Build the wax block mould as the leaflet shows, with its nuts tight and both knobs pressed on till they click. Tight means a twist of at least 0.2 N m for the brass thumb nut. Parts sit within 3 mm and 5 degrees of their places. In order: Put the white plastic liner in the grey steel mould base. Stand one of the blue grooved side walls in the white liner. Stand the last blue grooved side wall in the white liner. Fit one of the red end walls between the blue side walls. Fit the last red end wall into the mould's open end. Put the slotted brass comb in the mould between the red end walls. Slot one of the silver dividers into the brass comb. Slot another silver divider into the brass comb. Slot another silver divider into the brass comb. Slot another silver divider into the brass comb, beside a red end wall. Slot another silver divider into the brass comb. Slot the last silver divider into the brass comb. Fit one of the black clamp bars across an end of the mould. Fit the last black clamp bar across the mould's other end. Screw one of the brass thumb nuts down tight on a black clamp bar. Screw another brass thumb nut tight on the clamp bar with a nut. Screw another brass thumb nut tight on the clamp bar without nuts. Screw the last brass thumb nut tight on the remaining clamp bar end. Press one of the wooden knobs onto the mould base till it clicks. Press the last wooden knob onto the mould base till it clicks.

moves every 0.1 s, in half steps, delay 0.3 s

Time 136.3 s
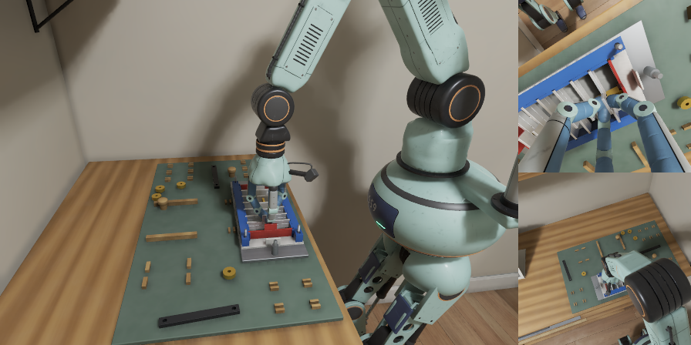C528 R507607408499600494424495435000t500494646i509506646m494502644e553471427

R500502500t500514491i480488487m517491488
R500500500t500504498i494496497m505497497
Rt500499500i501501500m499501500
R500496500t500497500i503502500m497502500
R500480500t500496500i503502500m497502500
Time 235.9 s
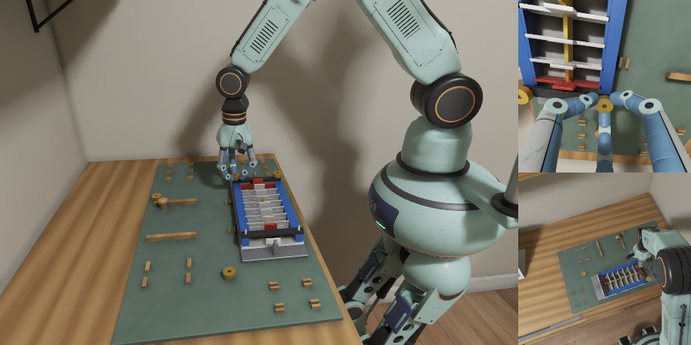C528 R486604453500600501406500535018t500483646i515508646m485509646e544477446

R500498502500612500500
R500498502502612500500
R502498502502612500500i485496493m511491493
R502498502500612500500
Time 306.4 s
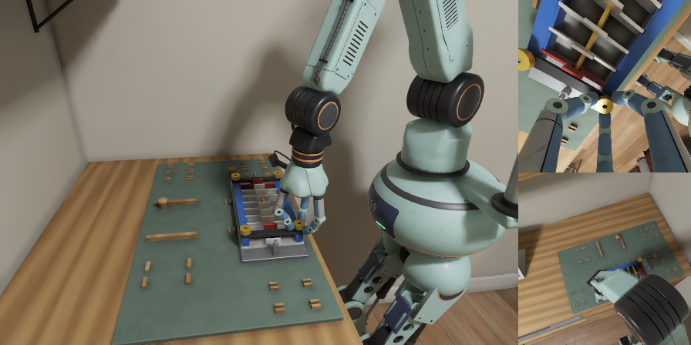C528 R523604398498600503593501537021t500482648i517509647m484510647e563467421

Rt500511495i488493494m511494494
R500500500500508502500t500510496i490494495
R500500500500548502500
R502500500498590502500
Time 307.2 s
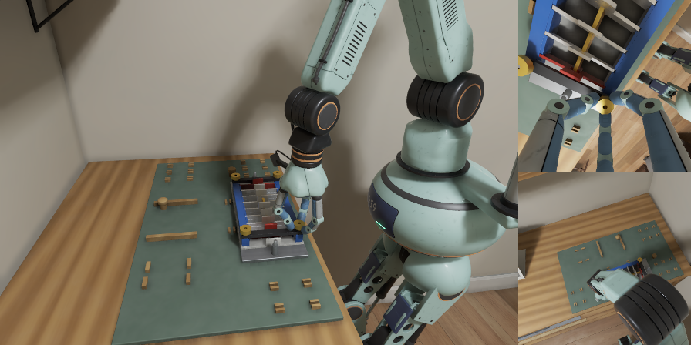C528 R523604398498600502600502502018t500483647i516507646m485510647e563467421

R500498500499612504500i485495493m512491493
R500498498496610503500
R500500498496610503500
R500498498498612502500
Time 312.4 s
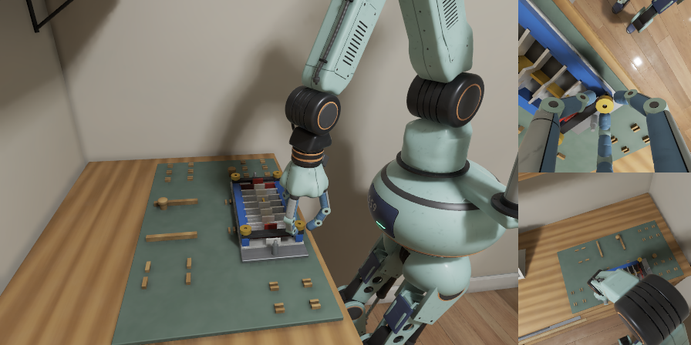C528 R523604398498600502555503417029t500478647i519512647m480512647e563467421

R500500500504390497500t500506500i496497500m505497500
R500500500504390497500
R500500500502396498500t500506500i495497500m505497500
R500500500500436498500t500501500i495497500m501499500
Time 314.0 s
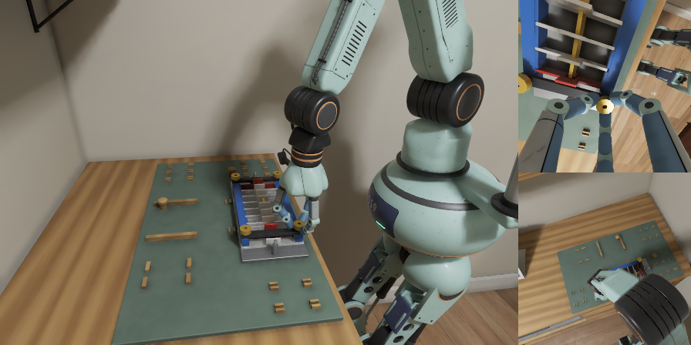C528 R523604398498600502598502481018t500483647i515507646m485510647e563467421

R500498500498612502500
R500500500498612502500
R498498500498612502500
R498498498498612502500
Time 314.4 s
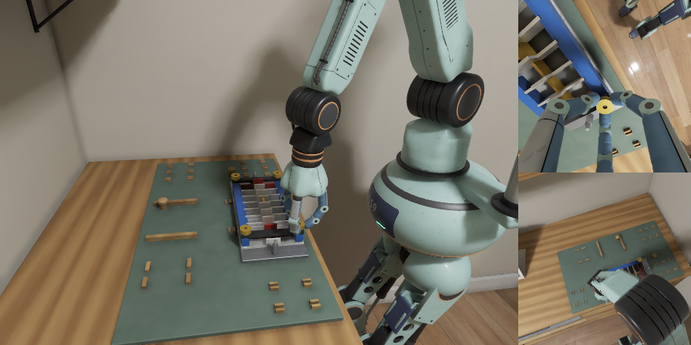C528 R524604398498600502542503409018t500484647i515508646m485510647e563467421

R498500498499610504500
R498498500499610504500
R498498500497610505500
R498500500497610505500
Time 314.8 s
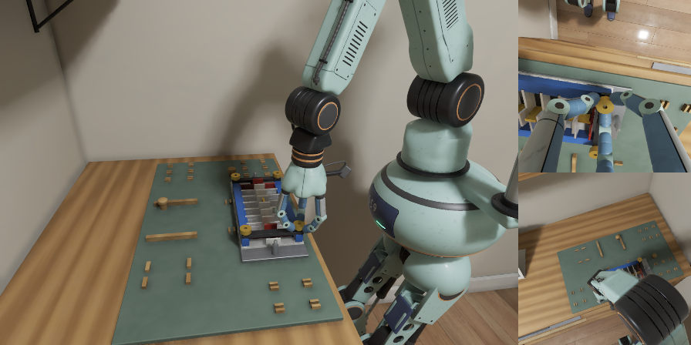C528 R524604398498600503459501409018t500484647i515508646m485509647e563467421

R498498500498610502500i484496493m513488492
R496498501498612502500
R496498503499610504500
R498498502499612504500
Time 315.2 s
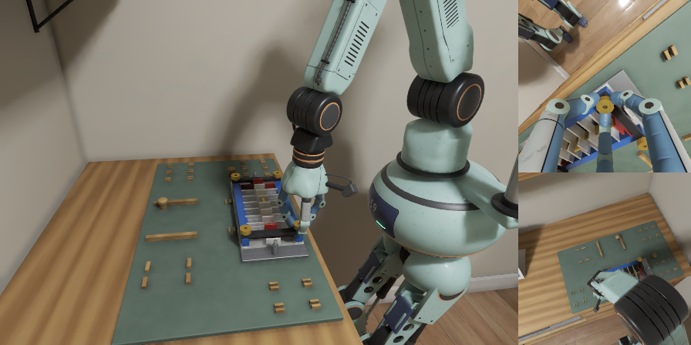C528 R524604398497600502408498460018t500484647i515508646m485509647e563467421

R498498502496612503500
R498498502498612502500
R499498504499612504500
R501498504499610504500
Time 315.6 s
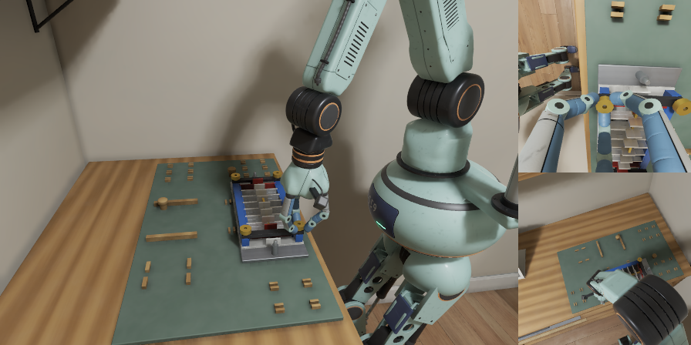C528 R524604398498600503409497542018t500483647i515508646m484509647e563467420

R501498504498612502500
R501498504498612502500
R500498502498612502500t500509496i489497495m511492494
R500498502498610502500t500503499i496499499m504497498
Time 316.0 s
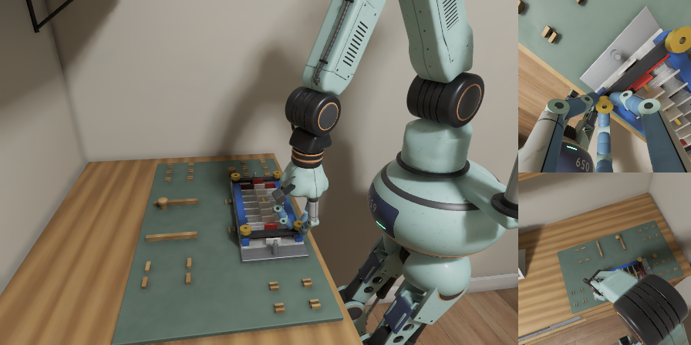C528 R523604398498600502471497596018t500483647i514508646m484508647e563467421

R500498502500602502500t500499500i501500500m499500500
R502498502500564502500t500497500i503502500m498501500
R502500500500522502500t500495500i504503500m496502500
R500500500500504500500t500495499i505504499m496503499
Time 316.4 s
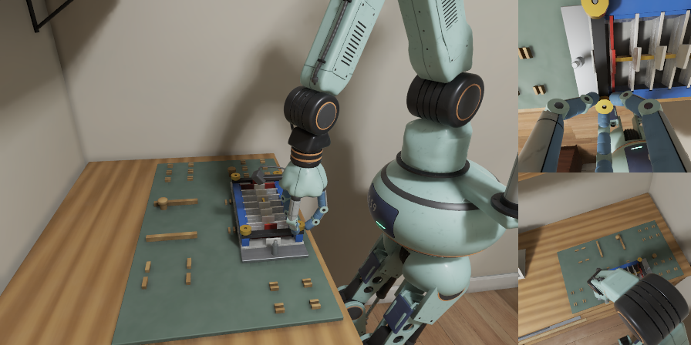C528 R523604398498600502559499581020t500482648i515508647m483509648e562467421

Rt500497499i503502500m498502499
hold
R500500500500492500500
R500500500502452500500t500501500
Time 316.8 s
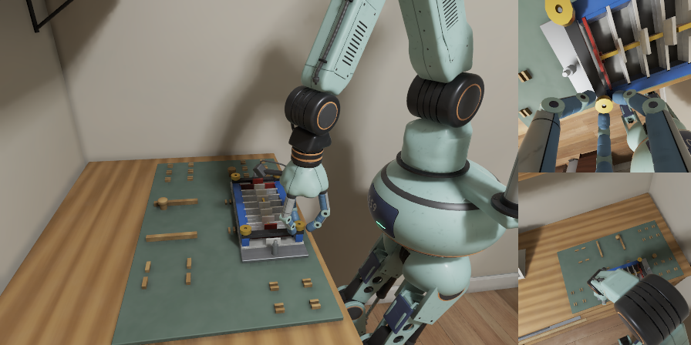C528 R523604398498600502567500574030t500477647i519511646m480511647e563467421

R500500500502412498500m501500500
R500500500502394498500
R500500500502390498500
R500500500501390496500
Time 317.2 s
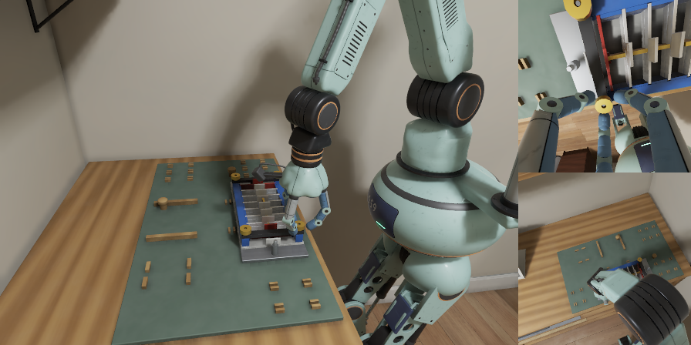C528 R523604398498600503547499589030t500477647i520512647m480511646e563467421

R500500500501390496500
R500500500502388498500
R500500500502388498500
R500500500502390498500
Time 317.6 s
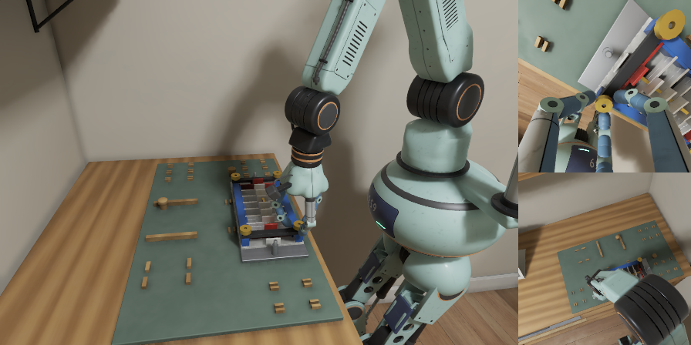C528 R523604398498600503457497590030t500477647i520512647m480511646e563467421

R500500500502390498500
R500500500502390498500
R500500498503390495500
R500500498503388495500
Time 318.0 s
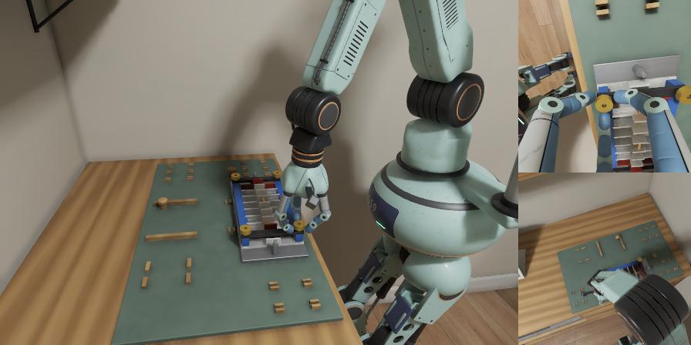C528 R523604398497600502407496537030t500477647i520512647m480511646e563467421

R500500500502388498500
R500500500502390498500
R500500500502390498500
R500500500502388498500
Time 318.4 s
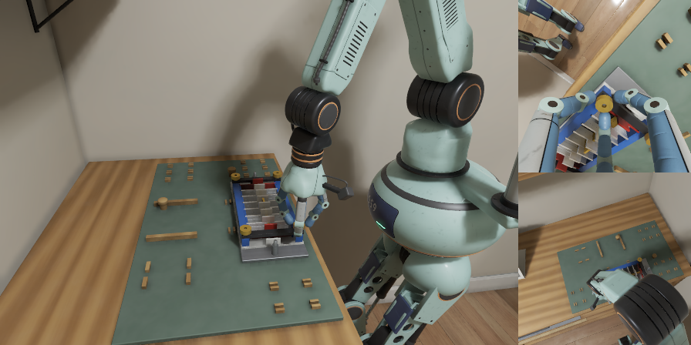C528 R523604398498600503411499455030t500477647i520512647m480511646e563467421

R500500500502390498500
R500500500503390495500
R500500500504388497500
R500500500502390498500
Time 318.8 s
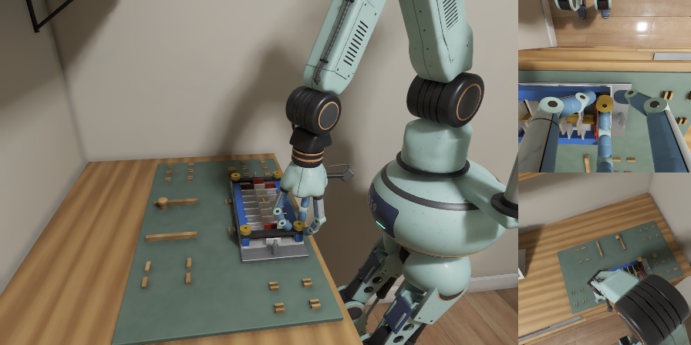C528 R523604398497600502484501401030t500477647i520512647m480511646e563467421

R500500500502390498500
R500500500502390498500
R500500500502390498500
R500500500504390497500
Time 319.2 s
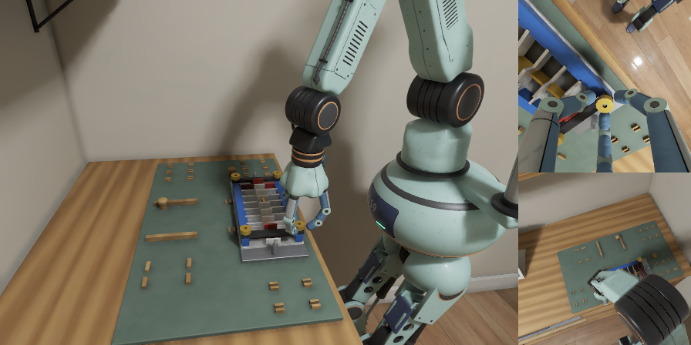C528 R523604398498600502563503423030t500477647i520512647m480511646e563467421

R500500500504388497500t500505500i495497500m504498500
R500500498501390496500
R500500500501398496500t500505500i495497500m504498500
R500500500502434498500t500501500m504497500
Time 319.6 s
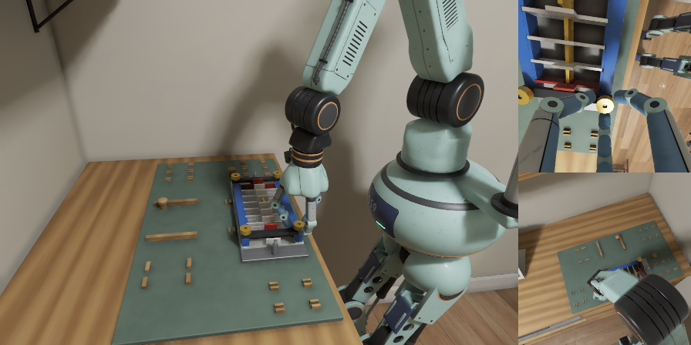C528 R523604398498600503600502496028t500478647i519511647m481511647e563467421

R500500500500476500500t500501499i498499499m502499499
Rt500510495i488492493m513494493
Rt500517492i479487487m521490488
R500500500500508500500t500516492i479487487m521490488
